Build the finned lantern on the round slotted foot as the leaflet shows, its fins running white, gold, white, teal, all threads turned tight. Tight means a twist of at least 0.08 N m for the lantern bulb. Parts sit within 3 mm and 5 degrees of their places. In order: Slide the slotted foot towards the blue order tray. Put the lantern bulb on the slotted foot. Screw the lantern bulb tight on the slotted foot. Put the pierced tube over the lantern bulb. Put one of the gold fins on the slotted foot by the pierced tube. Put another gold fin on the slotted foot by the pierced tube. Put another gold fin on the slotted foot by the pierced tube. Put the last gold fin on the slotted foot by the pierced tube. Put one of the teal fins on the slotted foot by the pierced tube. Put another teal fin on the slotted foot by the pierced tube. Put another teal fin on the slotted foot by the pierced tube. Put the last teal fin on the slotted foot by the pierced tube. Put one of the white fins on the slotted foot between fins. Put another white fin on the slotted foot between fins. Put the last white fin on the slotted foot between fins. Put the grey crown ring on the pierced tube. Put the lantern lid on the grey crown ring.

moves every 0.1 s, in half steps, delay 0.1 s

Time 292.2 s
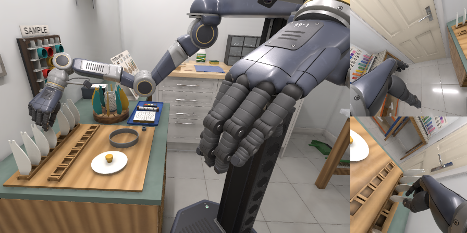C527 R388592403472596500500500400001t515534625i516558626m506544574r490540566l478539559e471560445 L523532302500600500589500546096t515512623i521394624m504394625r487393622l472396602e607526291

Rt500506500i500494500
hold
Rt500503499i501496499
Rt500507497i501492497m500500498r500500499l500500499
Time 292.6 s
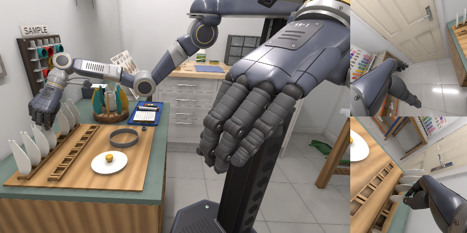C527 R388592403472596500500500400000t515538625i516553626m506544574r490540566l478539559e471560445 L523532302500600500589500546096t515512623i521394624m504394625r487393622l472396602e607526291

Rt501509496i502489496m500500497r500500497l501500497
Rm500500497
Rt501510497m500500497r500500497l501501497
Rm500500497r500500497l501501497
